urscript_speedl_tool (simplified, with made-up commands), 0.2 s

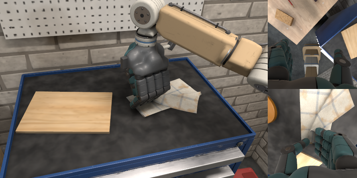R 41 453 569, -1 100 0, 58 1 -82, 18, tips 0 -23 180, 43 21 184, 14 21 184, -14 21 184, -43 21 184. L -354 322 238, 0 100 0, 50 0 87, 156, tips 0 97 180, 43 -93 183, 14 -93 183, -14 -93 183, -43 -93 183. Camera 1456, 2 61 79, 100 -4 0

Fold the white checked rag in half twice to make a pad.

right: speedl(in_tool([0.033, 0.036, -0.098, 0.03, 0.02, 0.30]), a=5)
right: rq_move(224)
right: set_thumb([0.000, 0.000, 0.000])
right: set_index([0.000, 0.000, 0.000])
right: set_middle([0.000, 0.000, 0.000])
right: set_ring([0.000, 0.000, 0.000])
right: set_little([0.000, 0.000, 0.000])
left: speedl(in_tool([0.002, 0.001, 0.001, 0.00, 0.00, 0.00]), a=5)
left: rq_move(0)
left: set_thumb([0.000, 0.000, 0.000])
left: set_index([0.000, 0.000, 0.000])
left: set_middle([0.000, 0.000, 0.000])
left: set_ring([0.000, 0.000, 0.000])
left: set_little([0.000, 0.000, 0.000])
